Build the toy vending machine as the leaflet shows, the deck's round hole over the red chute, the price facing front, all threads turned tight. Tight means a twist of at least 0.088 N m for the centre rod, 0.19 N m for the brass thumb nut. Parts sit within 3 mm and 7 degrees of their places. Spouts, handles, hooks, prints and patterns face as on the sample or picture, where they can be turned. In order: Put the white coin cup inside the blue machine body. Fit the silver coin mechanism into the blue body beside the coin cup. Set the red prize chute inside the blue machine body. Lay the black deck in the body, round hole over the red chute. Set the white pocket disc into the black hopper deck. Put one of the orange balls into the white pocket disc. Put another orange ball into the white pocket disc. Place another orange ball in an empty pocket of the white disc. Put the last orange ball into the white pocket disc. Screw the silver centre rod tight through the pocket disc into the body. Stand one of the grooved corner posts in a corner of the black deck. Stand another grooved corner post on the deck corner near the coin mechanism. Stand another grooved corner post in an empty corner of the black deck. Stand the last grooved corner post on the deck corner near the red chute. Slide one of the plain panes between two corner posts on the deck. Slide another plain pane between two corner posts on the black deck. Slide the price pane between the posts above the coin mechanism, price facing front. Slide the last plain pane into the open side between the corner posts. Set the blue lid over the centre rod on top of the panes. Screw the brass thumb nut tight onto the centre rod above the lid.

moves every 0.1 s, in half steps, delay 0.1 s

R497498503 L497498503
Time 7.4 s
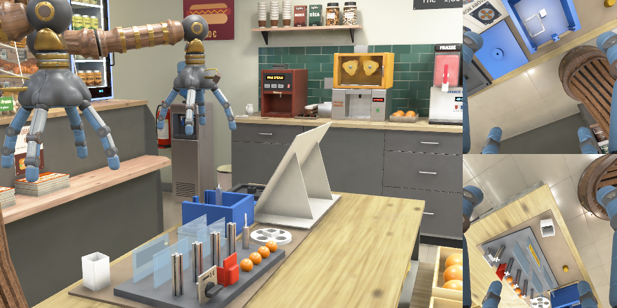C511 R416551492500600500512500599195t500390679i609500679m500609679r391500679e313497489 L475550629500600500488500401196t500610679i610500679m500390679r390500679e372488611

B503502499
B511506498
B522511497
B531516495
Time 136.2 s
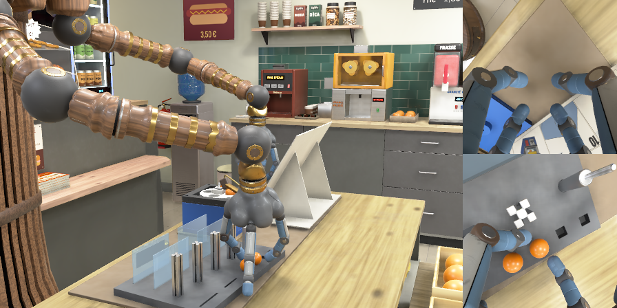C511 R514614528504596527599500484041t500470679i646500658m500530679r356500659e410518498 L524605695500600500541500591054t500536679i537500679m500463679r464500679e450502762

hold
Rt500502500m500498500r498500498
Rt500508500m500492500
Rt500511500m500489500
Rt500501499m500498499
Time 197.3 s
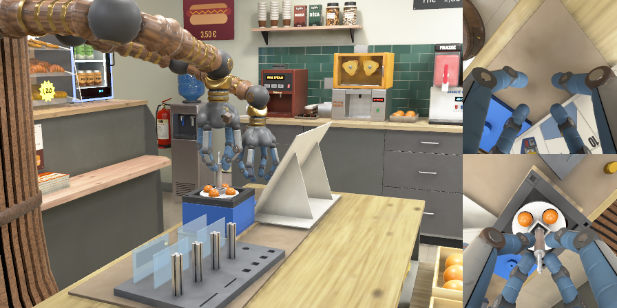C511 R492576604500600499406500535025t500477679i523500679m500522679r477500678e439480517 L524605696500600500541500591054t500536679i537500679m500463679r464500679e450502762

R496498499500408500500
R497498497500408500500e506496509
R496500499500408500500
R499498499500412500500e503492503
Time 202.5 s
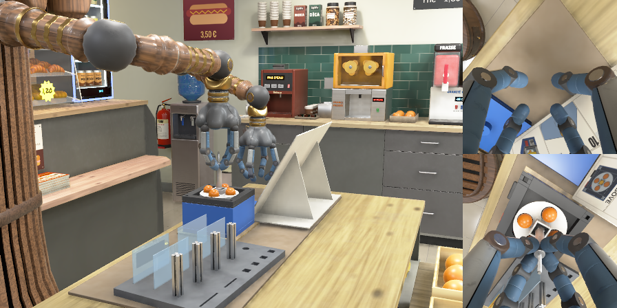C511 R492576604500600500568501427010t500485676i514500677m500515676r485500676e436496515 L525605696500600500541500591054t500536679i537500679m500463679r464500679e450503762

R496496499499568499500
R496496499499570499500e500514506
R496496499500570500500
R496496499500566500500e499516504
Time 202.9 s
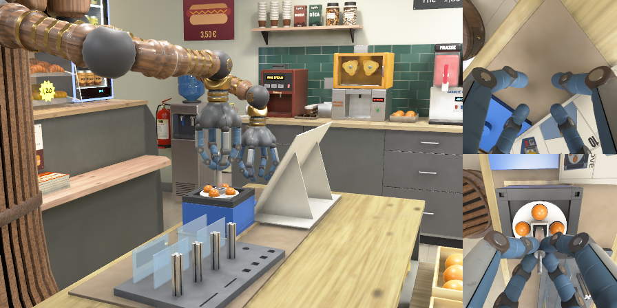C511 R492576604500600500521500402010t500485676i514500677m500515676r485500676e435499516 L525605696500600500541501591054t500536679i537500679m500463679r464500679e450503762

R496496499500556500500
R497496500500542500500
R496496499500522500500e501500501
Ri467503475m498468476
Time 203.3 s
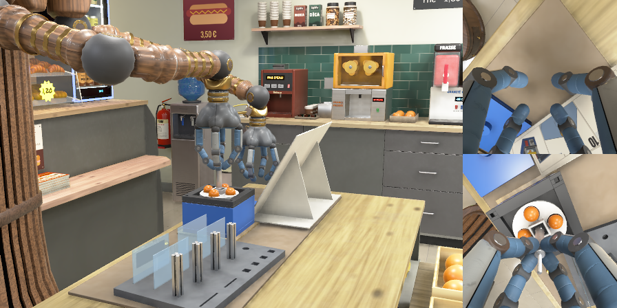C511 R492576604500600500483500401010t500485676i514500677m500515676r485500676e435501516 L524605696500600500541500591054t500536679i537500679m500463679r464500679e450503762

hold
hold
R497496500500502500500t500516490i474503482m498475483r525498483
R497496500500504500500t500505497i490501495m499491495r509499495
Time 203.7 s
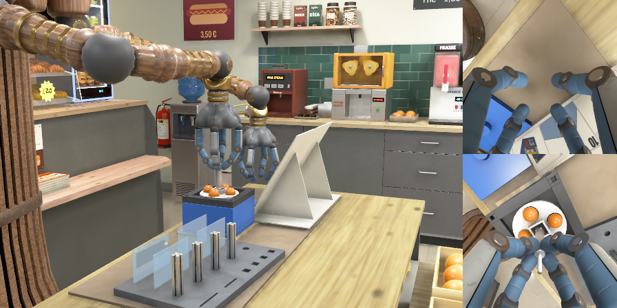C511 R492576604500600500482500402010t500485676i515500677m500515676r485500676e435501516 L525605696500600500541500591054t500536679i537500679m500463679r464500679e450503762

R496496499501500499500t500499500i501500500m500501500r499500500
R496496499501492499500t500499500i501500500m500501500r499500500
R499498499500472500500t500498499i501500499m500501499r499500499
R499498499500450500500t500499499i501500499m500501499r499500499
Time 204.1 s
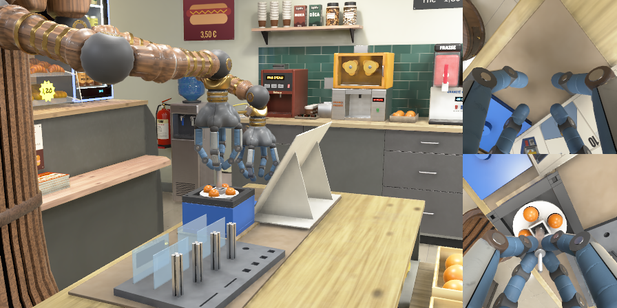C511 R492576604500600500491500400015t500483677i517500677m500517677r483500677e435500516 L524605696500600500541500591054t500536679i537500679m500463679r464500679e450503762

R497498497500430500500e507484504
R497498497500416500500
R499498499500410500500e507476502
R497498500500408500500
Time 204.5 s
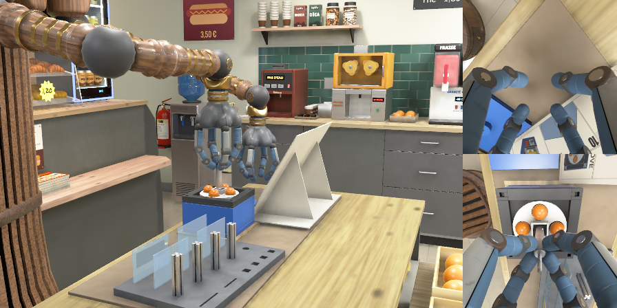C511 R492576604500600500550500414016t500482676i518500677m500518676r482500676e436496516 L524605696500600500541501591054t500536679i537500679m500463679r464500679e450503762

R496498499500408500500
R497498497500408500500e504484501
R499498499500408500500
R497498500501408501500e507486507
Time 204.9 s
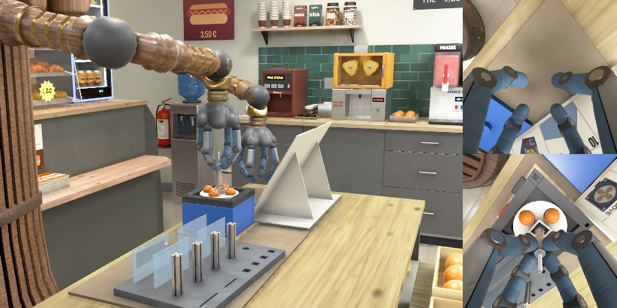C511 R492576604500600500595500468016t500482676i518500677m500518676r482500676e437492516 L524605696500600500541500591054t500536679i537500679m500463679r464500679e450503762

R497498497501408501500
R499498499500408500500e507488507
R497500500500408500500e507486507
R496498499500408500500
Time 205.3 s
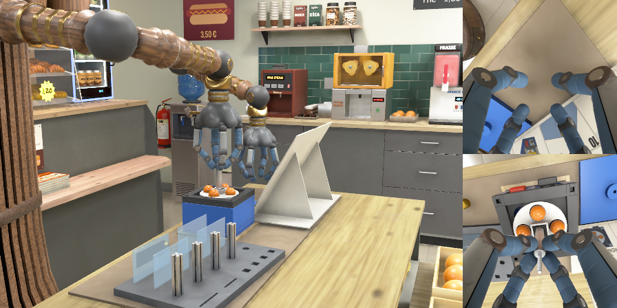C511 R492576604499600500593501538016t500482676i518500677m500518676r482500676e438489516 L524605696500600500541501591054t500536679i537500679m500463679r464500679e450503762

R497498497501408499500e506488506
R497498497501408499500
R499496499500408500500e506488506
R497498497500408500500
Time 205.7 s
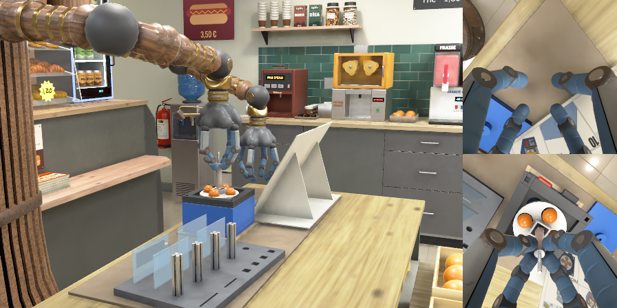C511 R492576604500600500545500589016t500482676i518500677m500518676r482500676e438486516 L524605696500600500541500591054t500536679i537500679m500463679r464500679e450503762

R497498497500408500500i501500500m500501500e504490504
R499500499500408500500
R497498500500408500500e507492510
R496498499500408500500
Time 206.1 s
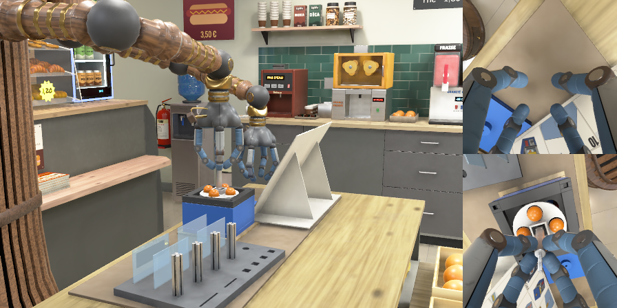C511 R492576604499600500476500597017t500482676i519500677m500519676r482500676e439483517 L525605696500600500541500591054t500536679i537500679m500463679r464500679e450503762

R497498497500408500500e503490503
R497500497500410500500
R499498499501410499500e503492503
R497498500501408499500
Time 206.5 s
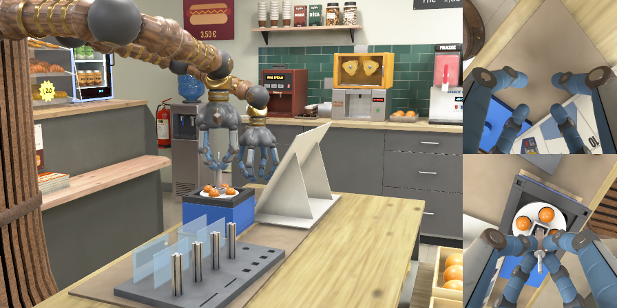C511 R492576604499600500419500558017t500482676i519500677m500519676r482500676e439481517 L525605696500600500541500591054t500536679i537500679m500463679r464500679e450503762

R496498499500408500500t500498501i502500501m500502501r498500501
R496498499500408500500t500497502i503500502m500503502r497500502e504496507
R499498499500408500500t500496502r496500502
R499498499501408499500t500497502i502500501e504496507
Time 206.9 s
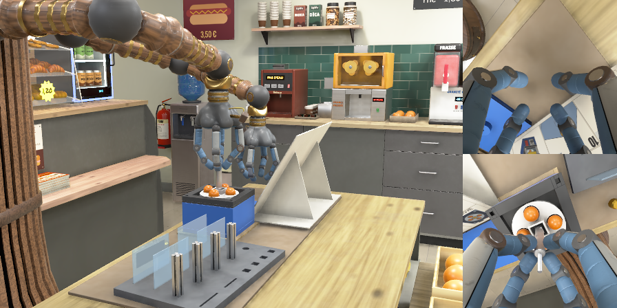C511 R492576604500600499400499491022t500479678i521500678m500521678r480500678e440479518 L525605696500600500541501591054t500536679i537500679m500463679r464500679e450502762

R496500499501408499500m500501501r498500501
R497498497501412499500m500501501e501494501
R497498497500426500500i501500500
R497496497500446500500
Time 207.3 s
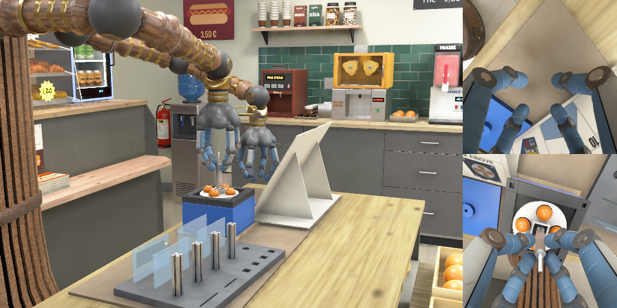C511 R492576604500600500427500432025t500478679i522500678m500522679r478500678e440478517 L524605696500600500541500591054t500536679i537500679m500463679r464500679e450503762

R497498500500472500500
hold
hold
Rm500499500
R497498497500504500500t500505500i495500500m500495500r505500500
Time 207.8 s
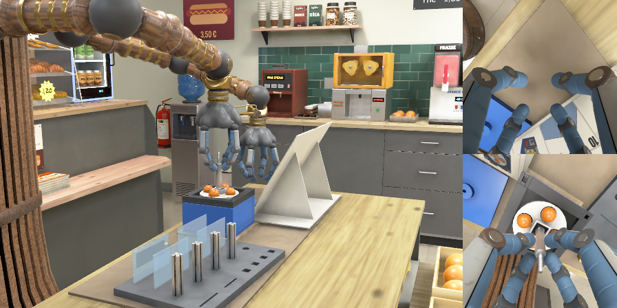C511 R492576604500600500436500423025t500478679i523500678m500523679r478500678e440478518 L524605696500600500541500591054t500536679i537500679m500463679r464500679e450502762

R497498497500508500500i490500500r510500500
R497498497501508499500t500505500m500494500r504500500
R496498499501512499500t500505500i495500500m500494500r505500500
R496500499500526500500t500505500i500500499m500495499r500500499e504504507
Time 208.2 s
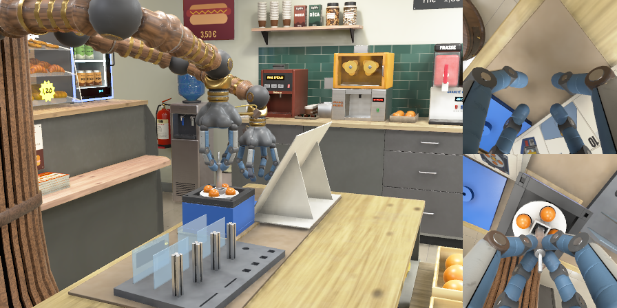C511 R492576604500600500432500427015t500483679i516500680m500518679r483500679e439478517 L524605696500600500541501591054t500536679i537500679m500463679r464500679e450502762

R497500500500544500500t500508495i485500491m500487492r515500492
R499500499500558500500t500516489i473501482m499475483r526499483e504508507
R497500497500566500500t500520485i467501477m498469477r531499478
R497498497500568500500t500519487i468503478m496470479r529497480e503508506
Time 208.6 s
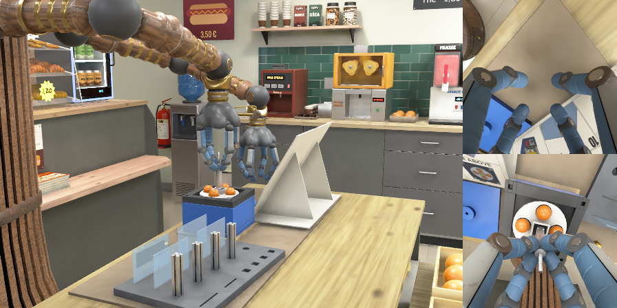C511 R492576604500600500410500456010t500485678i515498678m503515678r486502678e439479517 L524605696500600500541501591054t500536679i537500679m500463679r464500679e450502762

R497496497500570500500t500521486i464505475m495468476r532496478
R497496497500570500500t500523484i462506472m492465474r533494476e501504501
R497496497500570500500i461508471m490465473r533492475
R496496496500570500500i462511472m487466474r532489476
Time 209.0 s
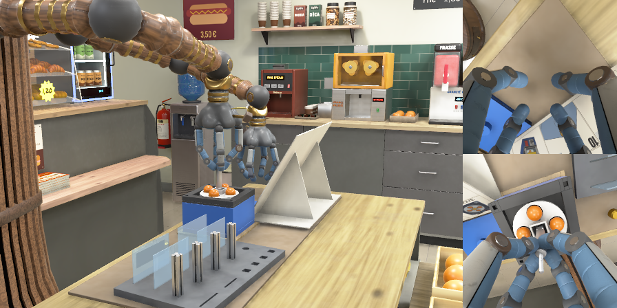C511 R492576604500600500400500508008t500486677i515493678m509514677r489507676e439480517 L524605696500600500541500591054t500536679i537500679m500463679r464500679e450503763

R497496494500570500500t501523484i462514472m485466474r530487477e501508504
R496494496500570500500t501523484i464515472m484466474r531484476
R494494497500568500500t501522484i465517472m482467474r530482476e503508506
R494494497500550500500t502522485i466519474m480468475r530479476
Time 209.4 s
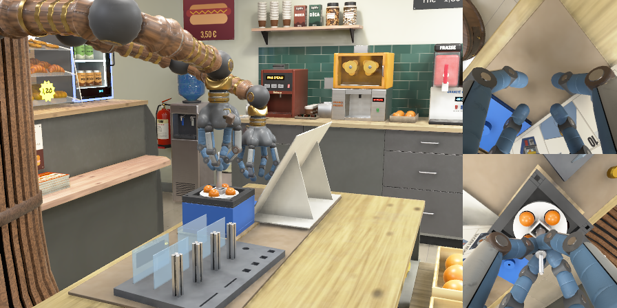C511 R492576604500600500418500558005t500487677i512491677m511512676r490511675e439482517 L525605696499600500541501591054t500536679i537500679m500463679r464500679e450502762

R496494499500532500500t502522485i467521474m478469475r529476477
R494494500500526500500t502522485i467522474m477469475r530474476
R496498499500490500500t503522485i466523473m475469475r530472475
Ri468525475m477469475r530471475
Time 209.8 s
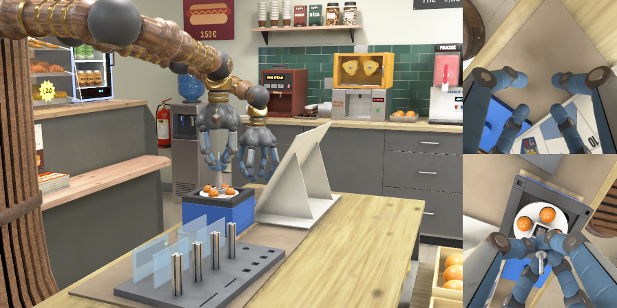C511 R492577604500600499433501574004t500487676i512491677m512511676r491512675e439482517 L525605696500600500541501591054t500536679i537500679m500463679r464500679e450502762

Ri468526475m476469475
Rt501522485i467526474m475469475
Rt502523484m474469474
Rt501512493i480511487m488481487r518485488
Rt500499500i499500500m500499500r501500500
Ri501500500m500501500r499500500
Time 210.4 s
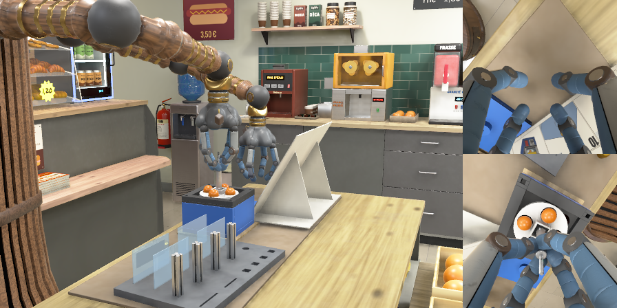C511 R492577604500600499427501568006t500486677i513491677m513511676r491512675e439482517 L524605696500600500541501591054t500536679i537500679m500463679r464500679e450502762

Rt500499500i501501500m499502500r498500500
Rt500499499i501501499m499502500r498499500
Rt500498499i501501499m499503500r497499500
Rt500494500i507504500m495510501r489496501
Rt500494501m491510502r486495502
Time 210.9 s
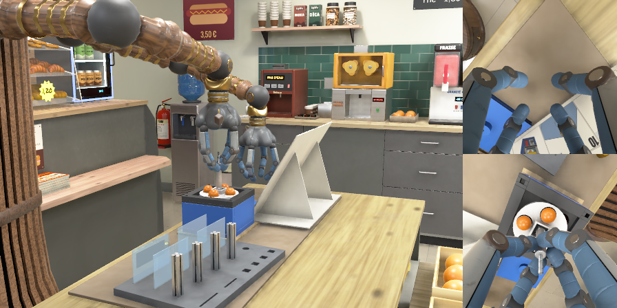C511 R492577604500600499427500568012t500483677i516492678m513514676r487512676e439483517 L524605696500600500541501591054t500536679i537500679m500463679r464500679e450502762

Rt500495502i507506501m490508502r490490503
Ri504505501m493504502
R499490499t500498501m496502501r499494502
R497476497m498501501r500497501
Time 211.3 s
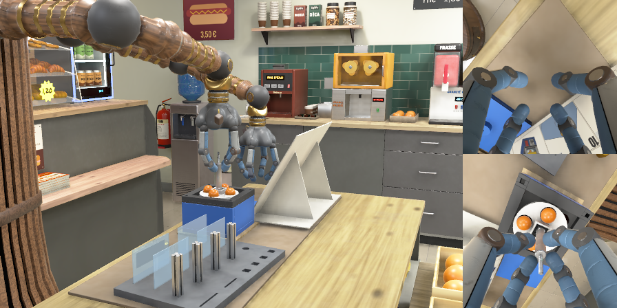C511 R492576604500600499427500568027t500477678i523498678m502523678r476502678e439482517 L524605696500600500541501591054t500536679i537500679m500463679r464500679e450502762

R497458497i501501500e500474497
R497442497e500468497
R497438489m499500500e497470494
R500448472500498500500e490474484
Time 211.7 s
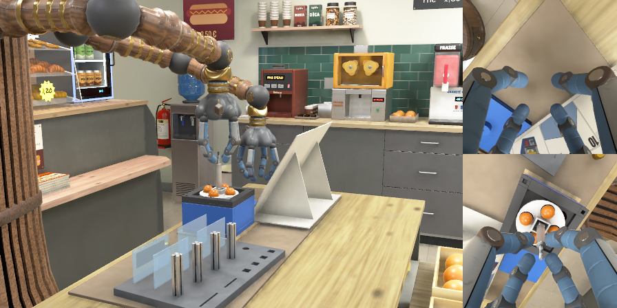C511 R492566603500600500427501568029t500476679i524500678m501524679r476500679e438475515 L524605696500600500541501591054t500536679i537500679m500463679r464500679e450502762

R504468452500494500500e482486473
R505492434501492501500e475500463 L497498497
R510510415501492501500e467506457
R511528397500490500500e461512451
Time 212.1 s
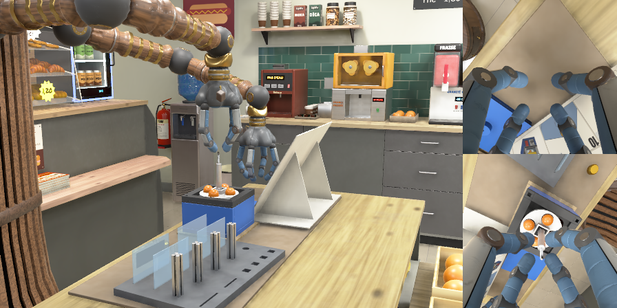C511 R494561592500600500424500565029t500476679i524500678m500524679r476500679e432473506 L524605696500600500541501591054t500536679i537500679m500463679r464500679e450502762

R510538387500488500500e457522450 Le504504493
R512542386500488500500e454528453
R512544386500488500500e457526458
R512550386499488499500e460528464
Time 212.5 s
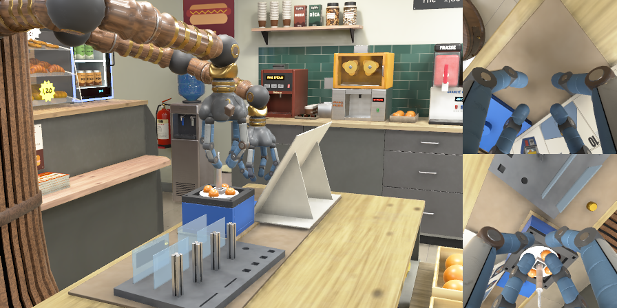C511 R497570567499600500418499558029t500476679i524500678m500524679r476500679e421478495 L525604695500600500541501591054t500536679i537500679m500463679r464500679e450502762

R512552391499488499500e468528473
R511552400500490500500e471530478
R507556418500492500500e479536487
R504556441499494499500e492532497
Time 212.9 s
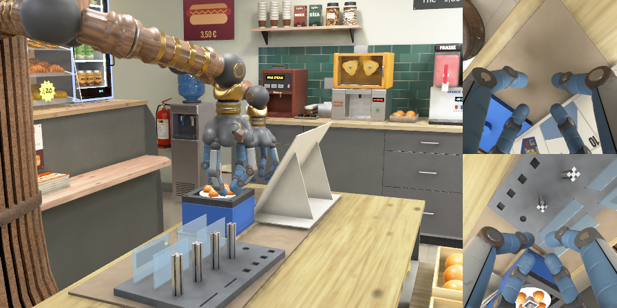C511 R499582544499600501414499551029t500476679i524500678m500524679r476500679e413484489 L524605695500600500541500591054t500536679i537500679m500463679r464500679e450502762

R502548465499496499500
R502532484
R499518496
R496508501
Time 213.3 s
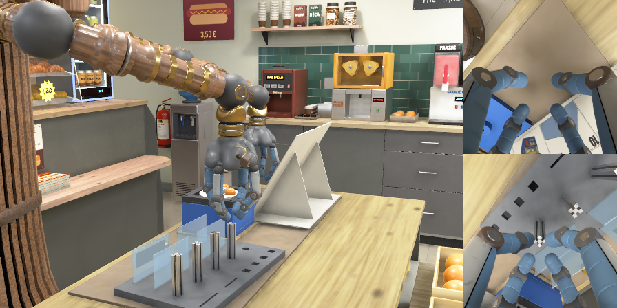C511 R500592537499600501412499548029t500476679i524500678m500524679r476500679e412489489 L524605695500600500541500591054t500536679i537500679m500463679r464500679e450502762

hold
hold
hold
hold
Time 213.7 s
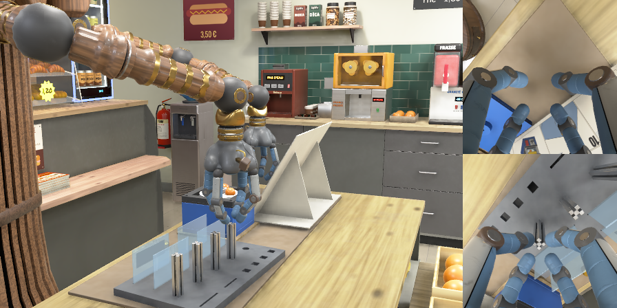C511 R500593537499600501413499548029t500476679i524500678m500524679r476500679e412489489 L524605695500600500541500591054t500536679i537500679m500463679r464500679e450502762

hold
R501496501
hold
R499498501
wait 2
R496506501499500499500
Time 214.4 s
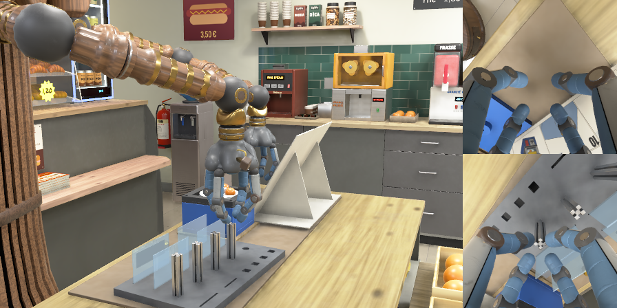C511 R501592537499600500413499548029t500476679i524500678m500524679r476500679e413489489 L524605695500600500541500591054t500536679i537500679m500463679r464500679e450502762

R496514501
R496522501
R497526500
R497522500
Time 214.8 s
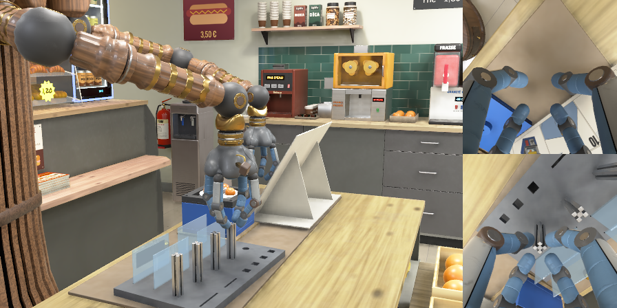C511 R500597537500600500413500548029t500476679i524500678m500524679r476500679e413492490 L524605695500600500541500591054t500536679i537500679m500463679r464500679e450502762

R497514500
hold
R497500500
Re510496507
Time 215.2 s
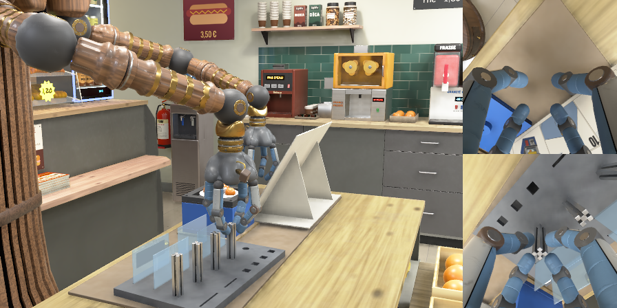C511 R500599537500600500413500548029t500476679i524500678m500524679r476500679e413494490 L524605695500600500541500591054t500536679i537500679m500463679r464500679e450502762

hold
hold
Rt500502500i498500500m500497500r504500499
Rt500508500i493500500m500492500r509500499
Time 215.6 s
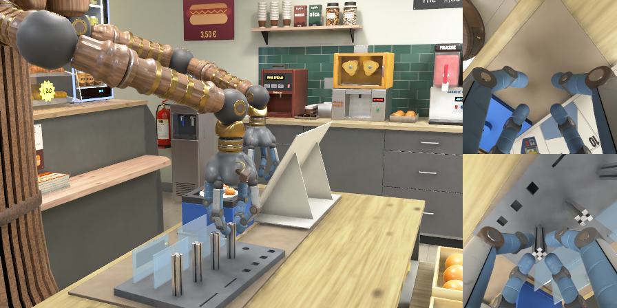C511 R500599537500600500413500548028t500476679i524500678m500524679r476500679e413493490 L524605695500600500541500591054t500536679i537500679m500463679r464500679e450502762

Rt500512500i489500500m500488500r511500500
Rt500504500i496500500m500497499r501500500
Rt500505497i491500496m500491495r509500496
Rt500510493i484500490m500482489r517500489
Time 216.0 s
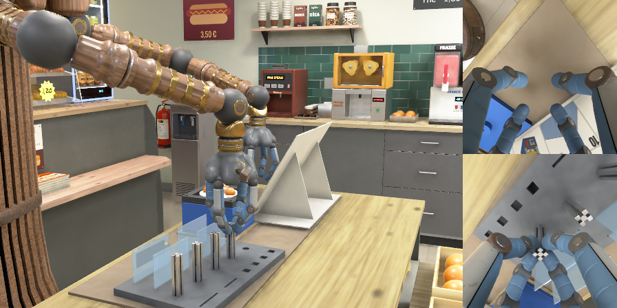C511 R500599537500600500413500548014t500483679i517500679m500517679r483500679e413493490 L524605695500600500541500591054t500536679i537500679m500463679r464500679e450502762

Rt500517490i476500485m500474484r526500484
Rt500516490
R497496500r523500485
R497484500
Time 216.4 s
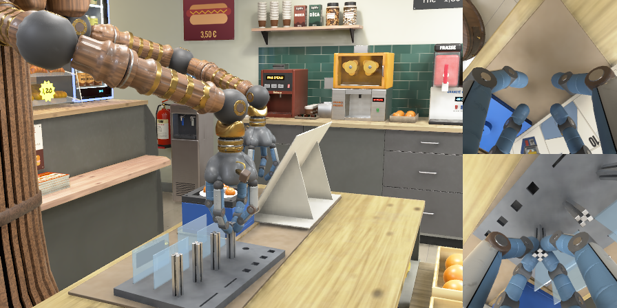C511 R500599537500600500413500548010t500485678i516499677m500515678r486500677e413493490 L524605695500600500541500591054t500536679i537500679m500463679r464500679e450502762

R499470501
R497456503i478501486
R497448508
R502444528500498500500
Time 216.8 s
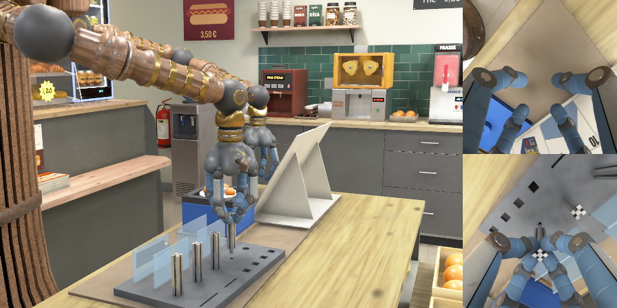C511 R500591538500600500413500548010t500485677i516499677m500515678r486500677e412488489 L524605695500600500541500591054t500536679i537500679m500463679r464500679e450502762

R508444551e532474522
R513448577500498500500e543476533
R517452595500498500500e556478546
R517458606500496500500e563482556
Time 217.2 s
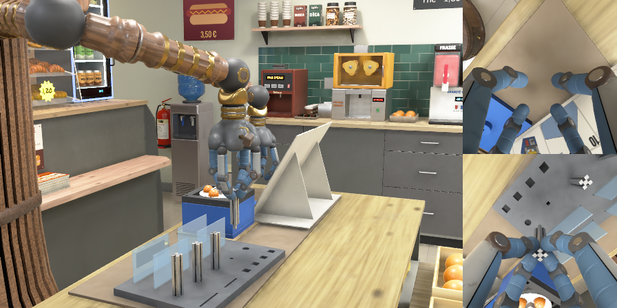C511 R503579553500600500412500547010t500485677i516499677m500515678r486500677e420482495 L524605695500600500541500591054t500536679i537500679m500463679r464500679e450502762

R518460611500496500500e563488562
R520460612e563490567
R517464612501498501500e561494572
R518470611500496500500e558500577
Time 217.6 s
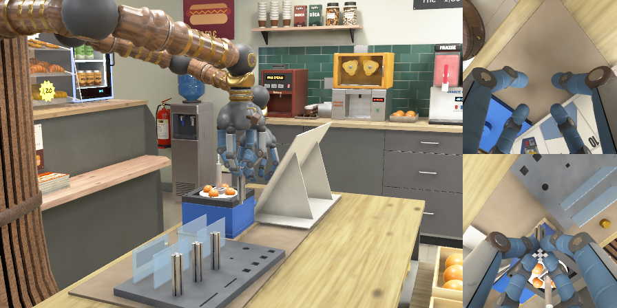C511 R508571578500600500411500545010t500485677i516499677m500515678r486500677e433479508 L524605696500600500541500591054t500536679i537500679m500463679r464500679e450503762

R518474611501496499500m499477486e557502581
R517482606501496499500e553502583
R515490599e544504577
R513490582501498499500e539504571
